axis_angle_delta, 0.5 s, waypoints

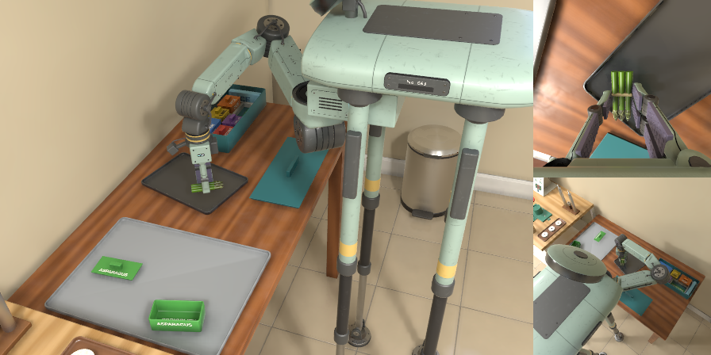R 527 89 58, 0 -1 -100, 52 -85 0, 32. Base. Camera -110 1132 961, 32 -74 -60, -93 -36 -5

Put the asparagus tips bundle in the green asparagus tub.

position: -5.1 19.0 2.0; rotation: 0.00 -0.02 -1.00 7.0; gripper: 3.0
base: 0.0 0.0 0.0
